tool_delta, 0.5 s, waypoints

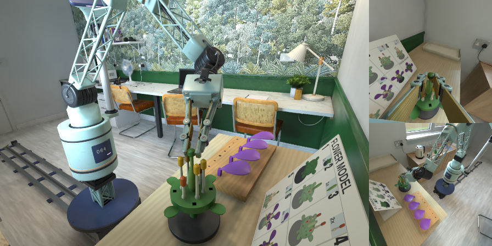R 12 249 446, -22 58 -78, -96 0 27, 20. Camera 493, -2 37 93, 100 4 0

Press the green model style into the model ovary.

R500500500500500500515
